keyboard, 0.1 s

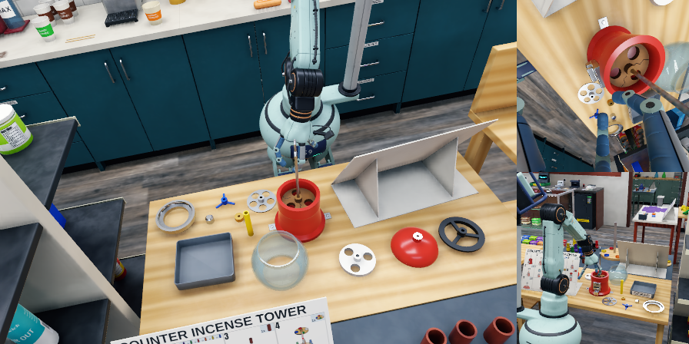R 10 756 782, -21 95 -22, -62 -30 -72, 96, tips 0 -119 120, 21 12 147, -21 12 147. Base. Camera 939, -8 70 71, 99 12 0

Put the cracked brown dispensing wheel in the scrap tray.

> d16 r4 s9 k1 e2 j1 x1
